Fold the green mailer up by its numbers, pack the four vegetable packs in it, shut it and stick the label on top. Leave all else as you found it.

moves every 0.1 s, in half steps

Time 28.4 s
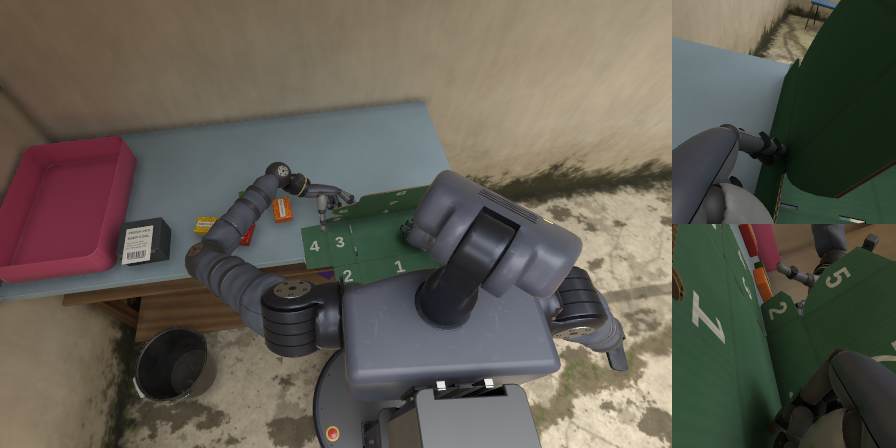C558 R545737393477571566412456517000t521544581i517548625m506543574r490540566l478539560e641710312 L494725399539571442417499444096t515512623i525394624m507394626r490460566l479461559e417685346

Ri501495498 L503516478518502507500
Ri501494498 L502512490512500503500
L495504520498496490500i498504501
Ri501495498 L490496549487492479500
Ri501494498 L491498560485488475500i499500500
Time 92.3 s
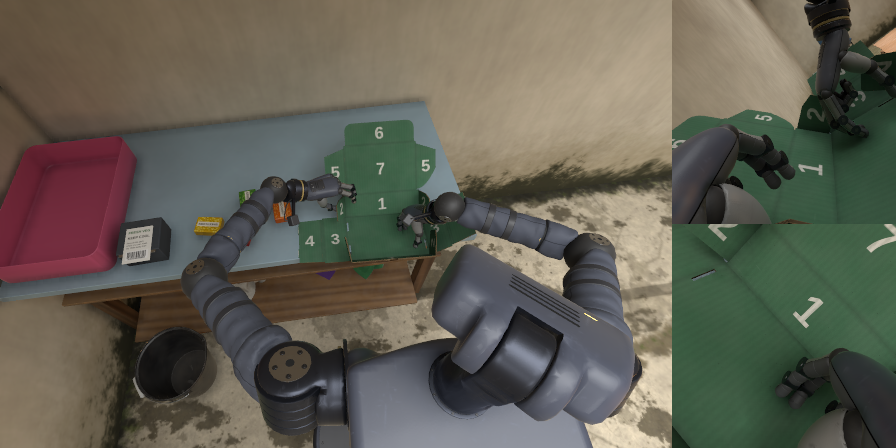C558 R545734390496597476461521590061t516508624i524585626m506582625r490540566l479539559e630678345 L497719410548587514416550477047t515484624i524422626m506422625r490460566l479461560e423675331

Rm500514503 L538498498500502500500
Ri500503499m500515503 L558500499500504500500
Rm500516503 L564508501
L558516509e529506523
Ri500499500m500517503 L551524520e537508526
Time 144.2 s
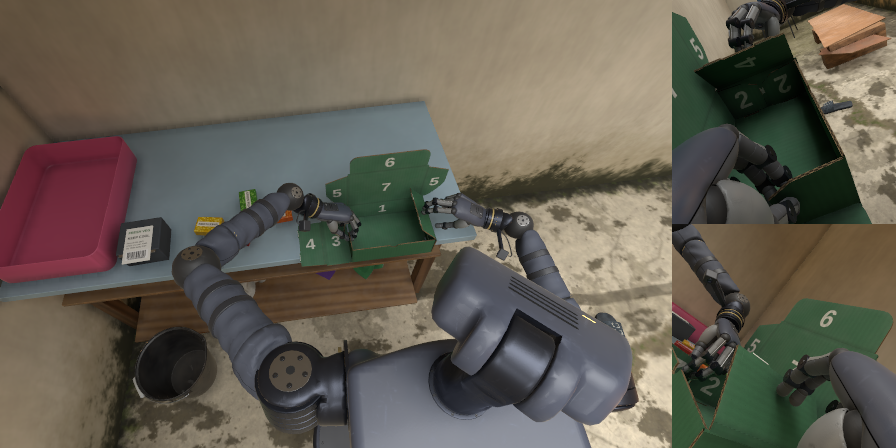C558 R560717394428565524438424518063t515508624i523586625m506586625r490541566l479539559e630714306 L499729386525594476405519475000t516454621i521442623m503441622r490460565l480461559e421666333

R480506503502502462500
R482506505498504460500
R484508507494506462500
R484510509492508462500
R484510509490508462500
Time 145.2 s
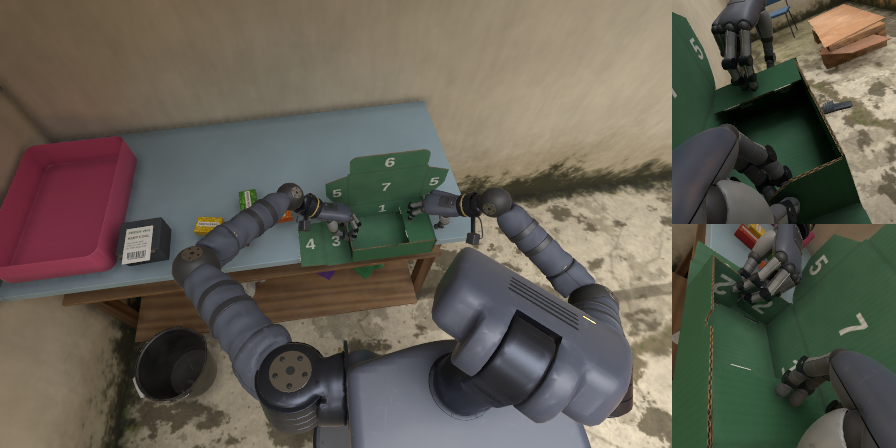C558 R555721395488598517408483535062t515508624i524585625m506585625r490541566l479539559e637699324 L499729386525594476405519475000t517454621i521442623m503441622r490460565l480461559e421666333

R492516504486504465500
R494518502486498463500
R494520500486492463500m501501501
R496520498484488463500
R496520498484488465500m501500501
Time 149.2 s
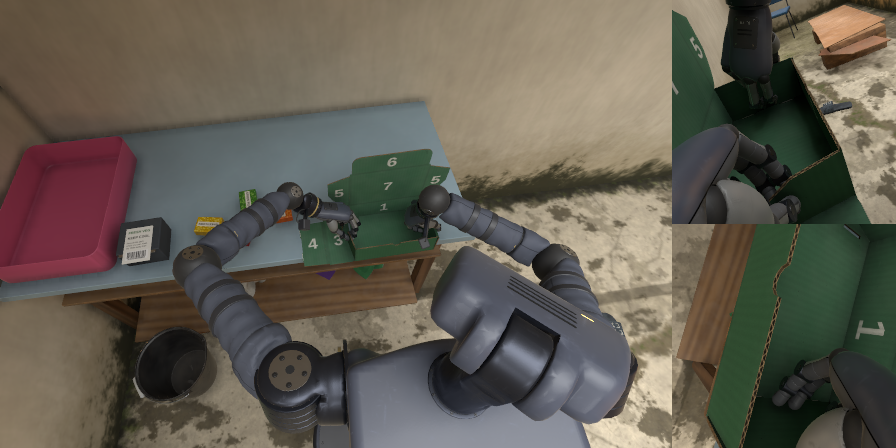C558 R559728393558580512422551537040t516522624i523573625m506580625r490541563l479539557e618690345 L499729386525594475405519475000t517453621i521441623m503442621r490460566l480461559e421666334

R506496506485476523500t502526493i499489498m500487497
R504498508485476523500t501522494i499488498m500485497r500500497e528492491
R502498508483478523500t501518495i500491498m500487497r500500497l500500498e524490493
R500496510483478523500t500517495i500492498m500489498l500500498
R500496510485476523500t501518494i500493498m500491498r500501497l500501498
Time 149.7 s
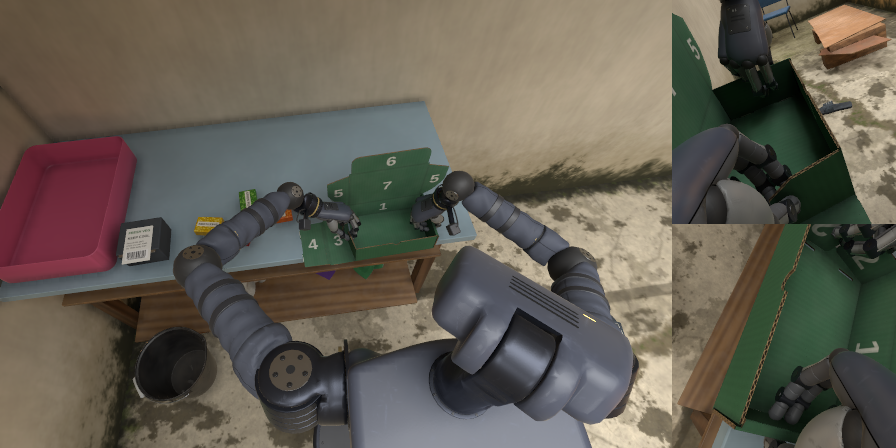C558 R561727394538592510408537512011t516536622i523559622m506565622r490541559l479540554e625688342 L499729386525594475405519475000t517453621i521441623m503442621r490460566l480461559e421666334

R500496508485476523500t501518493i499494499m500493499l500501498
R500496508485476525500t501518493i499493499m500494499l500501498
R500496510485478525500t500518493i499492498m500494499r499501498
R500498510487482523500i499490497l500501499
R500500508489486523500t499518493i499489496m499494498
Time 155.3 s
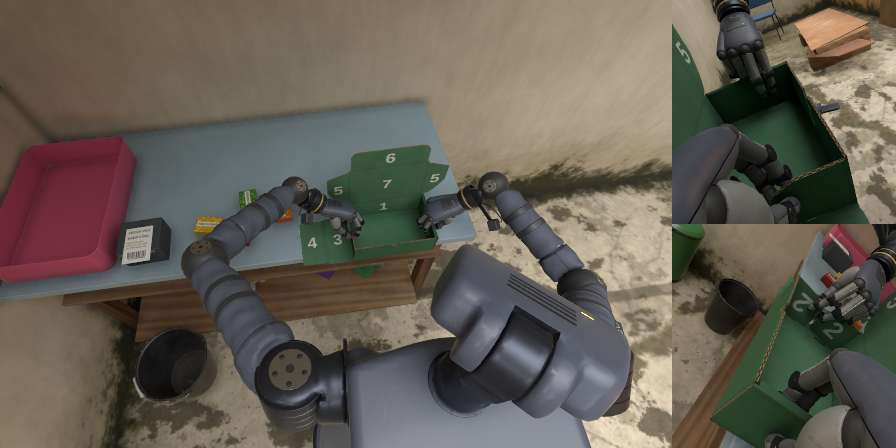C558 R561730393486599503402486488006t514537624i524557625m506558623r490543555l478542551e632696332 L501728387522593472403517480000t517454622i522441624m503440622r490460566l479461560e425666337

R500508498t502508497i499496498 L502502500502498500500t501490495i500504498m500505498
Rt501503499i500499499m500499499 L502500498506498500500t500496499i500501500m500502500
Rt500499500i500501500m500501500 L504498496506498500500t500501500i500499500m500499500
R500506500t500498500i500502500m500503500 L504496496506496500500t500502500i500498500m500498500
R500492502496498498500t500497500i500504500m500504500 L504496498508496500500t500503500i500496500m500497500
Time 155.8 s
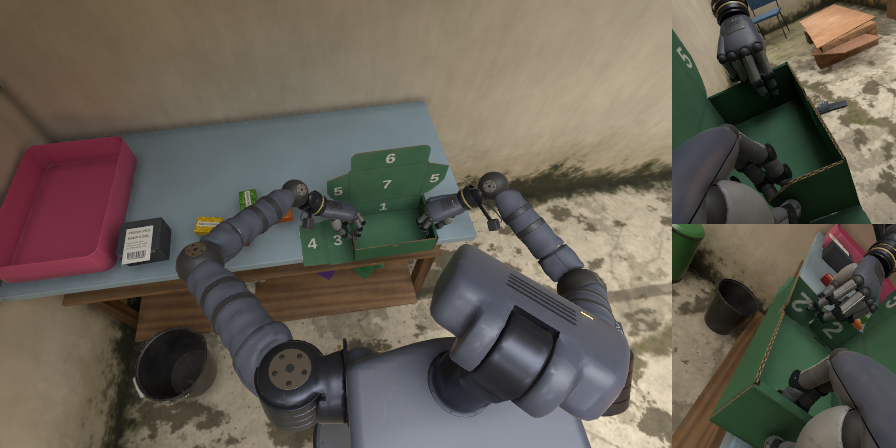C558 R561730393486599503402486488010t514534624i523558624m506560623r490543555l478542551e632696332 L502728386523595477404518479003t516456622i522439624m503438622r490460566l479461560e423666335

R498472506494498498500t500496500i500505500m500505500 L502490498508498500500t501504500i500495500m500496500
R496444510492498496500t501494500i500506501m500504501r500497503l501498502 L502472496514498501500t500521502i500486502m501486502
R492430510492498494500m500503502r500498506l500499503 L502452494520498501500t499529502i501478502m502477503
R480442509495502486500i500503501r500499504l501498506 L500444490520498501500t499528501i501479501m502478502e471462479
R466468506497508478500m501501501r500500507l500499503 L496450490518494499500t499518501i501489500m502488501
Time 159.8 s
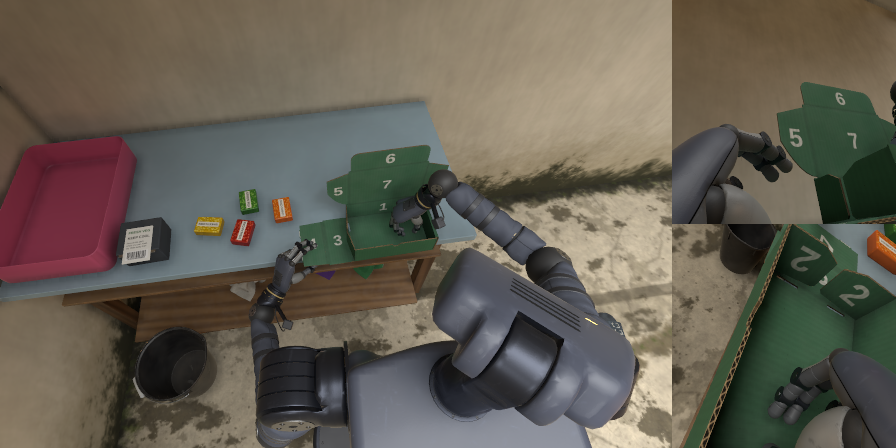C558 R545735395522597498403523506021t515528625i523562625m506566625r490540566l479539560e615692345 L474734374574519564508593464062t515491625i524414625m506414625r490460566l479461560e458727266

Ri504532501
Ri504533501
Ri504533501m501516505 L498504508
Ri504533501m501516505 L498506510
hold
Ri504533501
hold
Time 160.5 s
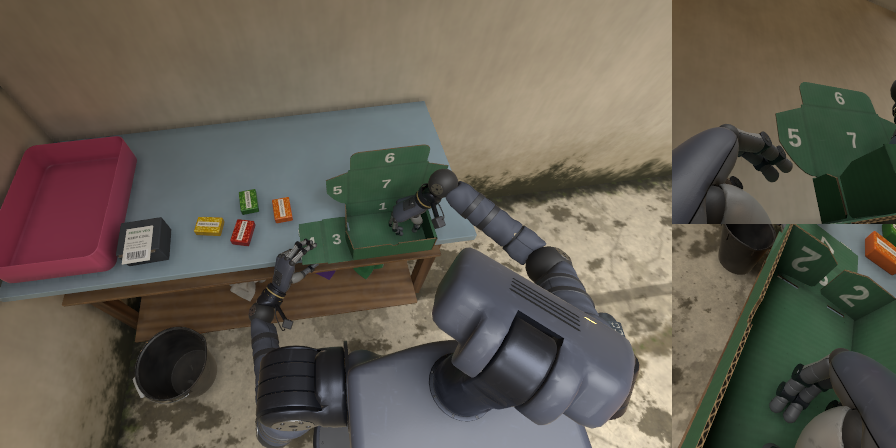C558 R545735395522598499403522507025t515528625i524568625m506568626r490540566l479539560e615692345 L474735374574519564508593464062t515491625i524414625m506414625r490460566l479461560e458727266

hold
Ri504528501m501513504 L498486508498502498500
L496468510
L496462510498502500500
Ri504527501m500512504 L499464512
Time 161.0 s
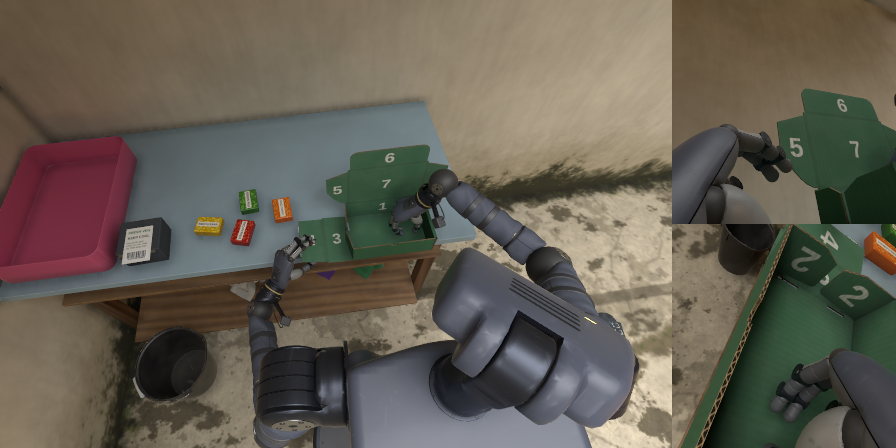C558 R545735395522598499403522507025t515528625i524568625m507568626r490540566l479539560e615692345 L473729375575519563508593463063t515492625i524414625m506414625r490460566l479461560e456726265

Ri504526501 L501464516
L507462520
Ri504525501m500511503 L517456521e490498502
L529450523500502498500
Ri504524502m500510504 L537450526500500494500t500497500
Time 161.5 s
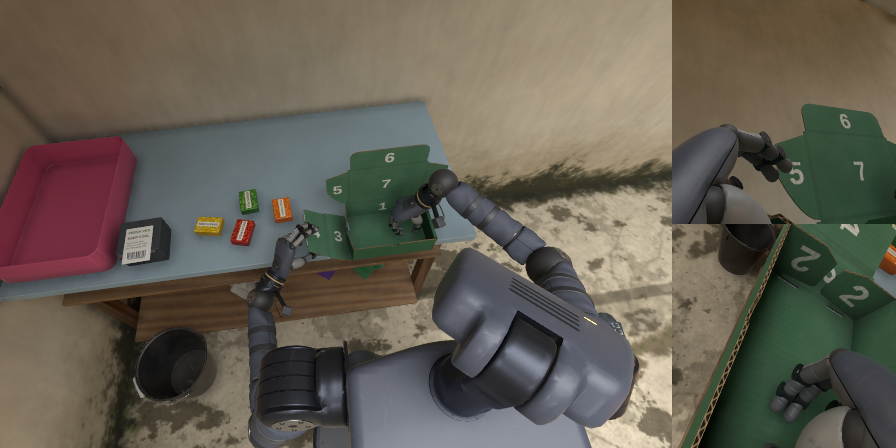C558 R545735395522598499403522507024t515528625i524568625m506567626r490540566l479539560e615692345 L477716378576519562508593463064t515494624i524414625m506414625r490460566l479461560e454726265

Ri504524502m500510504 L543454528501500488500
Ri504523502 L549464530503500478500t500496500
Rm500510503 L552478532503500472500
L548500532503498472500
L539522528503500474500e559508525
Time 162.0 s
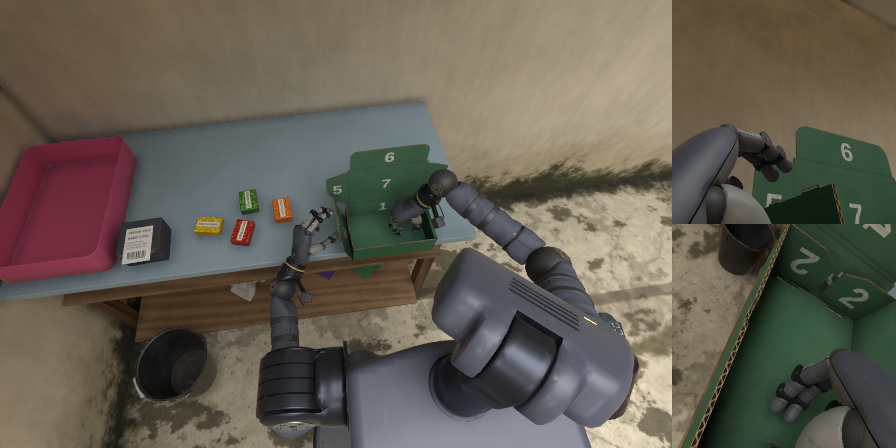C558 R545735395522598498403522507024t515528625i524567625m506567626r490540566l479539560e615692345 L488707384578504563523591465062t514491624i524414625m506414625r490460566l479461560e466729271

Ri505523502 L525542523
L511550520500502500500
Ri505522502m500509503 L505536516497506516500t501502499
L509518514495510530500t499505500
L511506512494512538500t499507500
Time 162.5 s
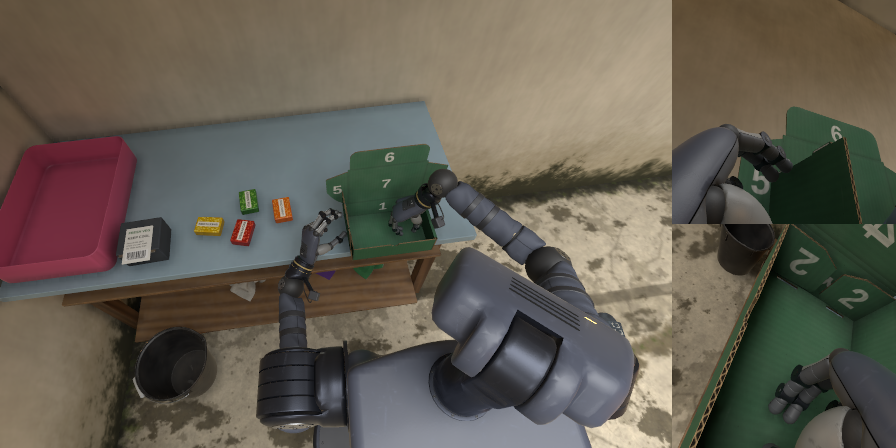C558 R545735395522598499403522507023t515528625i524566625m506567626r490540566l479539560e615692345 L494715387580506559520591464055t517484624i524414625m506414625r490460566l479461560e466729276

Rm500509502 L512506509494512540500t497509500
Ri504522502 L512506509494512538500t497512500e424484512
L513506511496512538500t497512500e425480516
Rm501508502 L512502509498512538500t499502500e429476521
Rm501507502 L514502507500512538500t500498500i500501500
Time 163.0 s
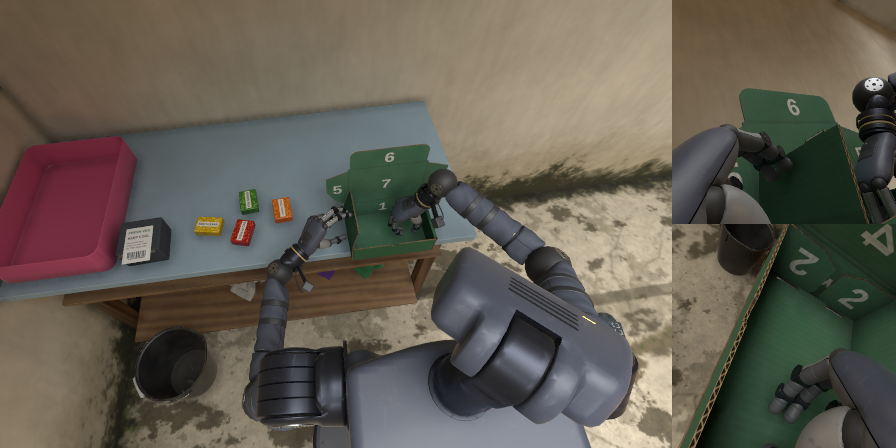C558 R545735395522598498403522507024t515528625i524566625m506567626r490540566l479539560e615692345 L497716388579536550483590461066t515495624i524414625m506414625r490460566l479461560e447724280

L514502505502514536500
L516502505504514536500
Ri503522502m501506502 L518504505502512536500
L518504505500508538500i500502500
L518504507498504538500
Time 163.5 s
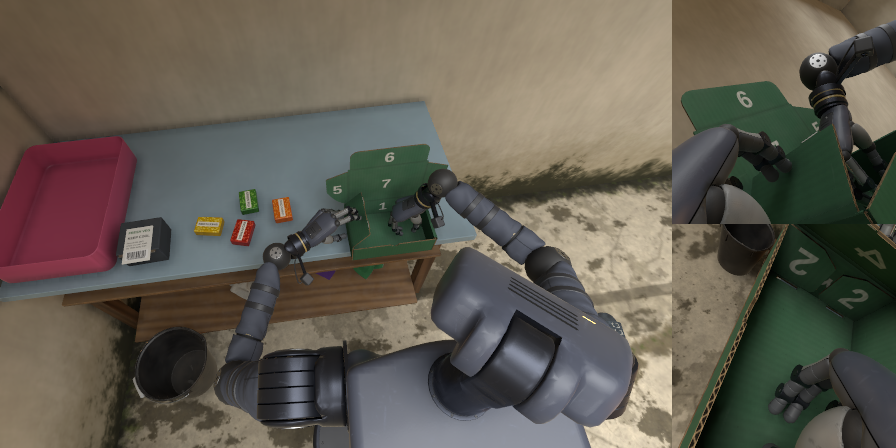C558 R545735395522598498403522507023t515528625i524566625m506567625r490540566l479539560e615692345 L501716388569558543453581466063t515492624i523414625m506414625r490460566l479461560e433716287

Rm501505503 L516506509494500538500i501502500
L516508509488496537500
L515508511486494535500
L515510511484494535500
Ri502522503 L513510513482492535500
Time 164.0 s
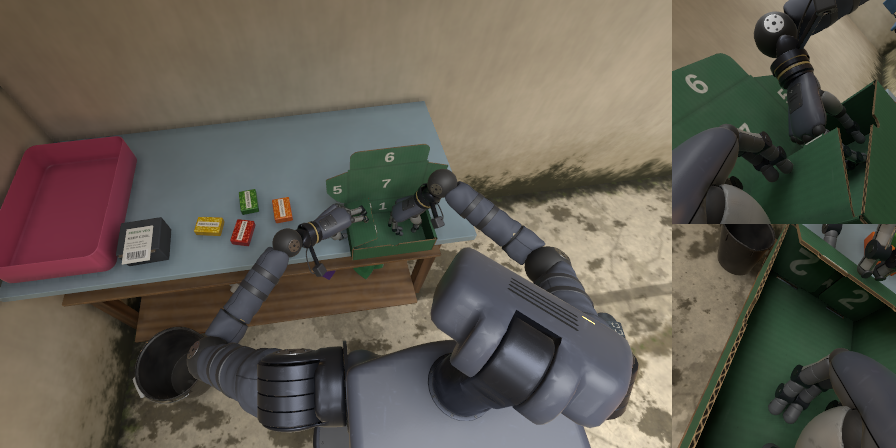C558 R545735395522598499403522507023t515528625i524565625m506567625r490540566l479539560e615692345 L504718388542583537428555458062t515492624i524416625m506414625r490460566l479461560e422704299

L511512516480490533500i500499500
Rm500505502 L511512516477488531500
Rm500505502 L511514514477488531500
L509514514477488531500
Ri503523502m501504502 L507516512477492531500
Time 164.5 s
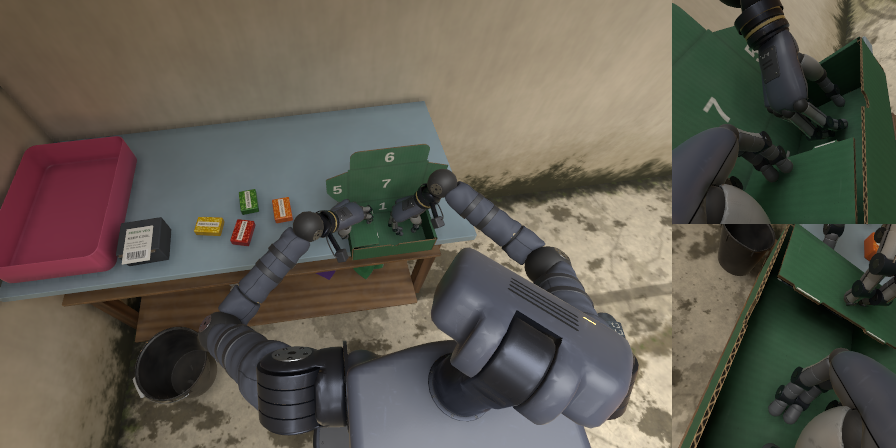C558 R544735395522598498403522507023t515528625i523565626m506567626r490540566l479539560e614692345 L506721390512597523421523443062t515492624i524415625m506414625r490460566l479461560e427702312

L506516510475496531500
Rm501504501 L506516506475500531500
Ri503523501 L506516504477506531500
L506518502477510531500
Ri504524501 L506518502477512529500
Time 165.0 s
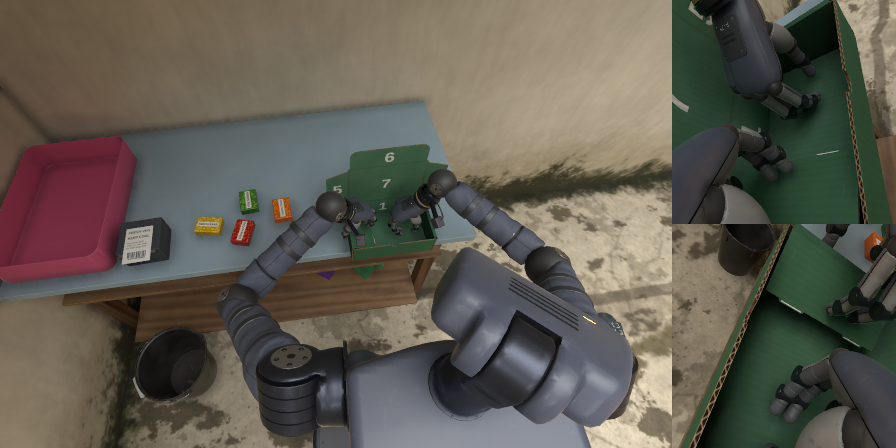C558 R544735395522598498403522506023t515528625i523565625m507566625r490540566l479539560e614693345 L506724389484599503419489443063t515492624i524415625m506414625r490460566l479461560e436697327

Rm500504502 L506518502479512531500m500501501
L504518502484512533500
Ri504524503 L500518502490510535500
Rm500503503 L498518502494508536500
L498518502500506538500
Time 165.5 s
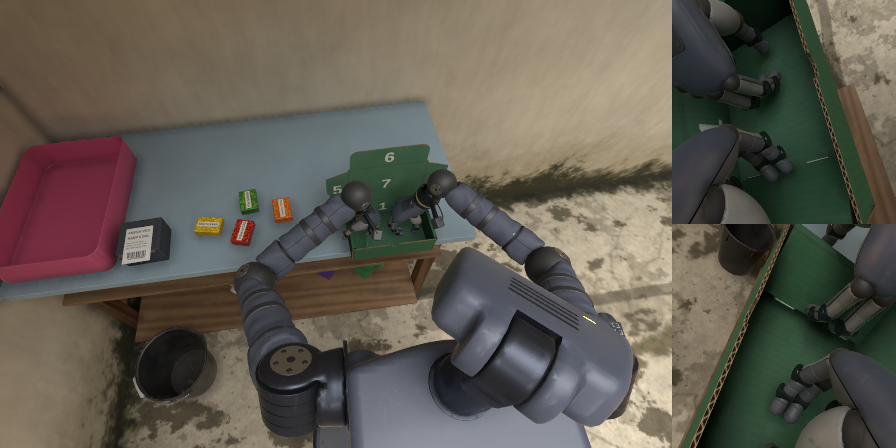C558 R544735395522598498403522506023t515528625i524565624m507566625r490540566l479539560e614693345 L506727388455589494422457454063t515492624i524415625m506414626r490460566l479461560e446692337

L498516504504506538500
Ri504523503 L496516504508502534500
L494514504509494530500
L492510504511484522500
L492506504509476514500m500501500
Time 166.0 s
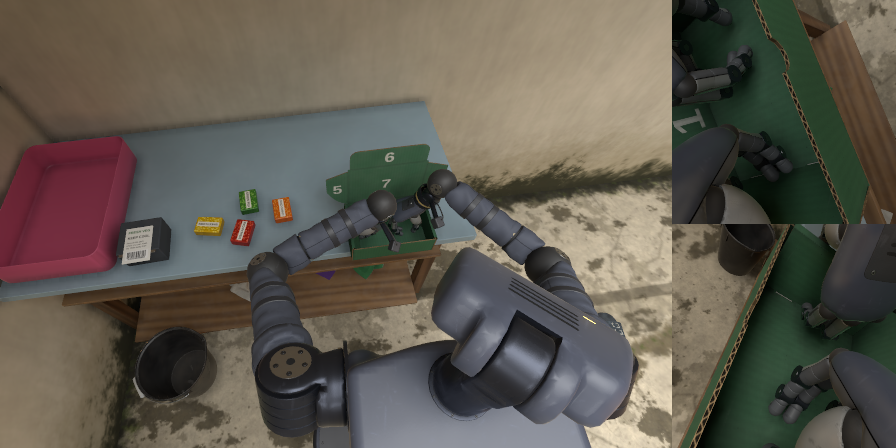C558 R544735395522598499403522506022t515528625i524565625m507566625r490540566l479539560e614692345 L504729387432574499437441450063t515492624i524415625m507414626r490460566l479461560e453690342

L490506504508472508500
L486506507508470506500
Rm499502502 L482506507508468508500m498505500
Ri504523502 L480506507508466508500m497507500
L478508505508466508500t501499501m497509501
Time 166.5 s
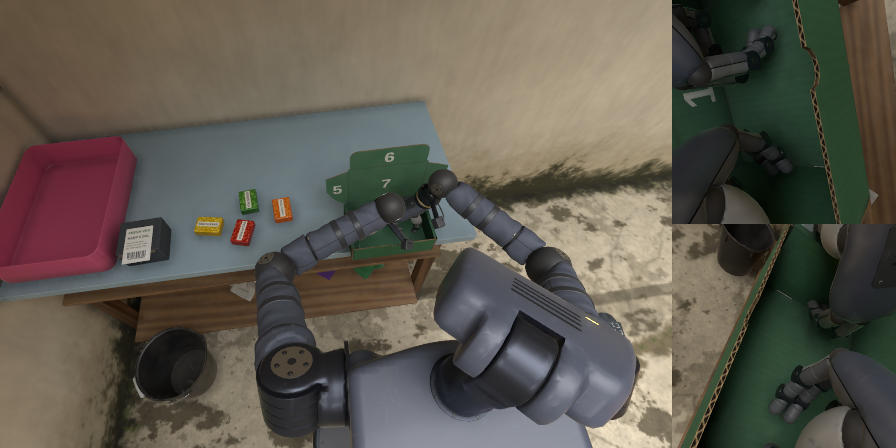C558 R545735395521598499402521507023t515528625i524566626m506567626r490540566l479539560e614692345 L504728386430570488456444430066t513493624i524415625m510408625r490460566l479461560e456691342

L476510507506468510500t503499501m496511501
Rm500502501 L478516507497482512500t503497501i499501500m495504501
L482520509486500511500t502492500i499503500r500500499l500500499
L486514507486514499500t502487499i499506500m496504500r500500497l500500497
L488508507491522488500t502482499i500507500m498506501
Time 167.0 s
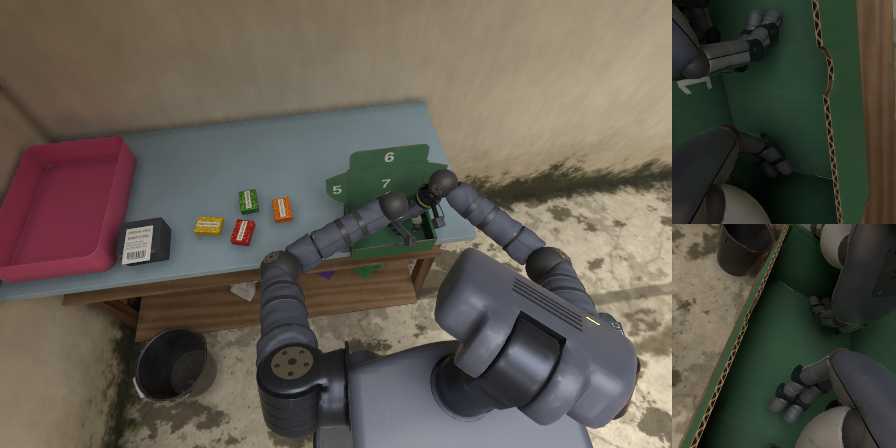C558 R545735395521598498402521507023t515528625i524567626m506566626r490540566l479539560e614692345 L503729387427566481464441428064t514493624i523417625m508410624r490460566l479461559e458691343

L492504504495526480500t502487499i500504500m499504500r500500497
Rm501502501 L498500504497526480500i500504500m499506501r500500497l501499498
L502500506499518486500t500497500i500503500m499506500l501499498
Rm501503500 L504502506t500511501i500494500m500502500r500500502l500500502
R512542495 Lt499516501i501491500m500498500l500500503
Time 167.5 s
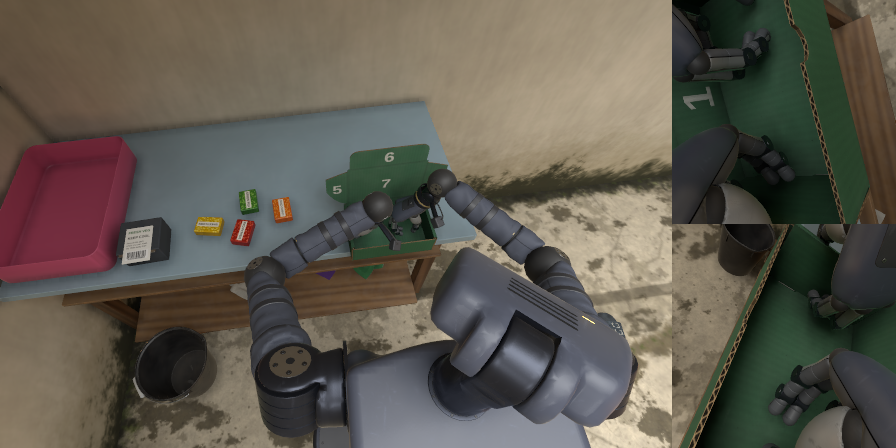C558 R544735395522598498403522507022t515528625i524565625m506565626r490540566l479539560e614692345 L502728387435576494443446438044t515479624i523424625m506417625r490460561l479460555e451692340

Rm501504500 L502504506t500515500
Lt500506500r500500502l500500502
Rm500502501 Lt501500500i500499500
Lt500498500l500501501
Rm500501501 L500502504r500499501
Ri504524502 L500502504498500500500
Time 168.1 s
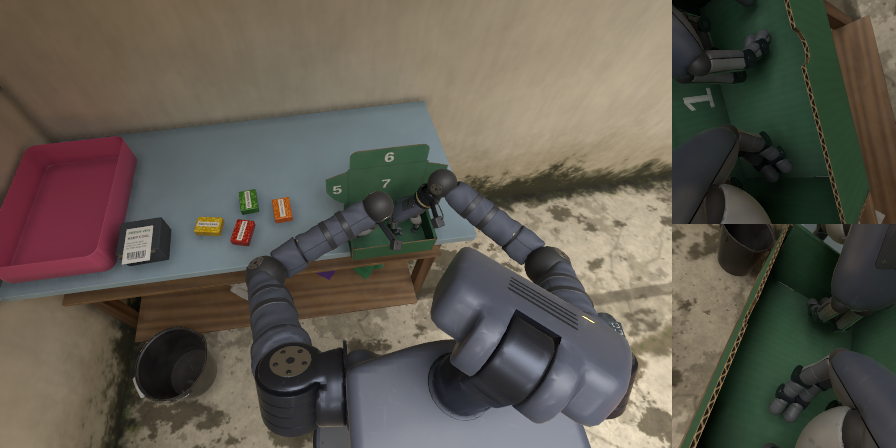C558 R544735395521598498403521507023t515528625i524565625m507567625r490540566l479539560e615693345 L502728387435576494443446438063t515492624i524415625m506415625r490460566l479461560e451692340

Rm500500501
Rm499500501
hold
Rm499500501 L500502504498504494500t500495500i500505500m500505500
L500500504495514484500
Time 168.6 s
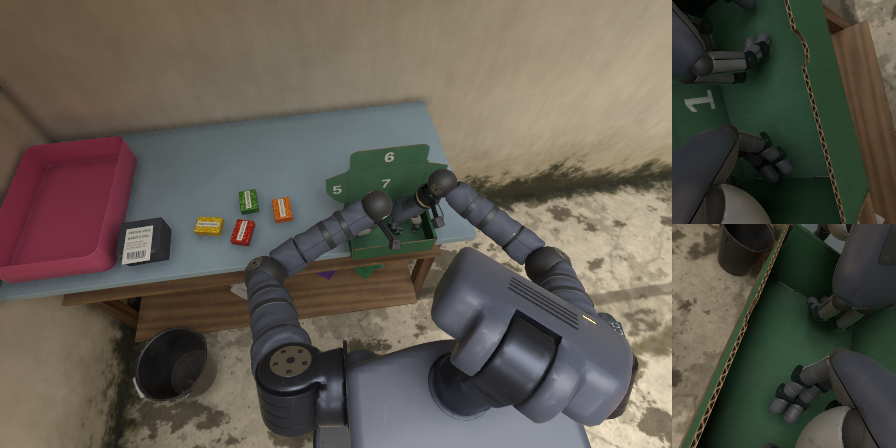C558 R544735395521598498403521507023t515528625i524566625m506566626r490540566l479539560e615693345 L502728387437578494440447440058t515490624i524417625m506417625r490460566l479461560e450692340

L498500504493520476500t500495500i500505500m500505500
Ri504523502 L498498506491522474500t500496500i500505500m500505500
L498496506491522474500t500496500i500505500m500505500
Rm501500500 L498498504491524472500t500496500i500505500m500505500
L498498504491524472500t500496500i500505500m500505500e469498483
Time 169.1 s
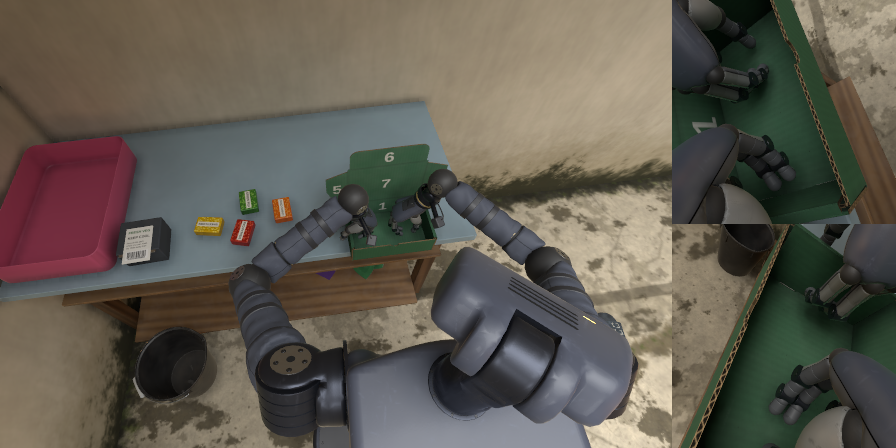C558 R544735395521598498403521507023t515528625i524566625m506566626r490540566l479539560e615693345 L503727387455589499420459457045t515484624i524424625m506424625r490460566l479461560e442692335

L496498506491522474500t500496500i500505500m500505500
L496498506491522474500t500496500i500505500m500505500
L498500506491522474500t500496500i500505500m500505500
Ri505523502m500501500 L498500506493520474500t500496500i500505500m500505500
Ri505522502 L498500506495516474500t500496500i500505500m500505500
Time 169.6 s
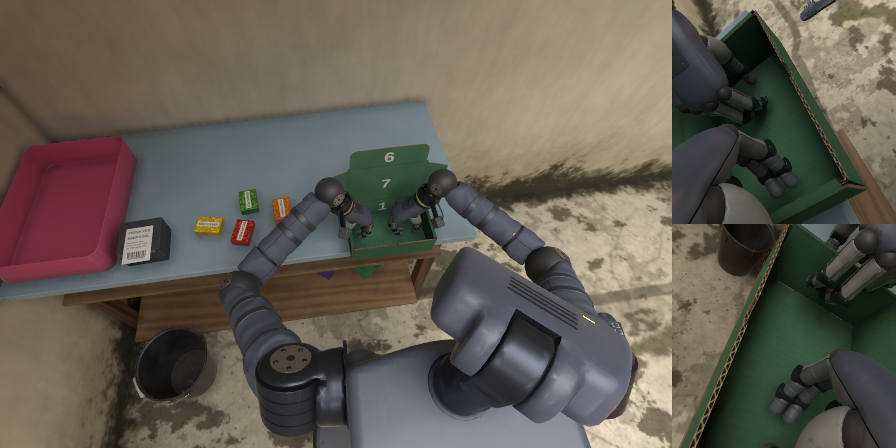C558 R544735395521598498403521507022t515528625i524566625m507566625r490540566l479539560e615693345 L503726387477597500405478478032t515479624i524432625m506432625r490460566l479461560e437693331

L496502506495514474500t500496500i500505500m500505500
R510542496 L496504504497510476500t500495500i500505500m500505500
Ri504522503 L496504504499506476500t500495500i500505500m500505500
Ri504522503m499501501 L498504504501504476500t500495500i500505500m500505500
Ri504522503 L496504506501502478500t499495500i500505500m500505500
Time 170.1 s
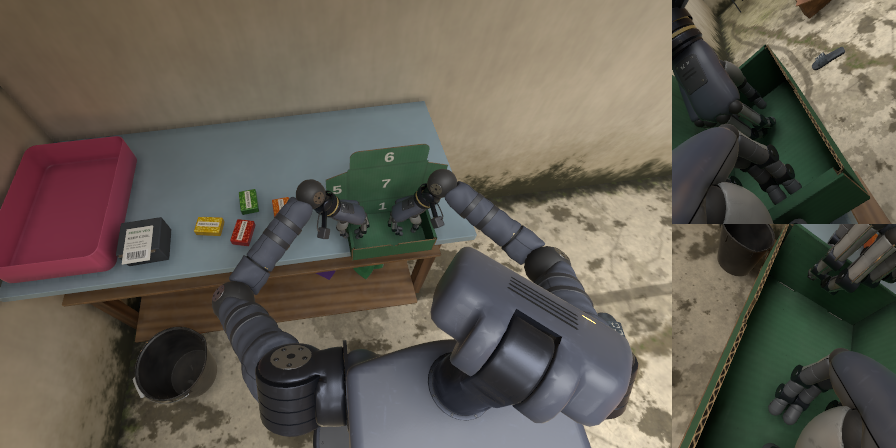C558 R544735395521598498403521507022t515528625i524565625m506565625r490540566l479539560e614693345 L503726387502600500401502487017t516472625i524440625m506440625r490460566l479461560e433696326

Ri504522503 L496506504503500478500t499495500i500505500m500505500
L498506504501500482500t499500500i500505500m500505500
Lt500501500i500506500m500505500
L502506506500500498500i500506500m500505500
Rm501502501 L502504506t501494499i499501499m500501499
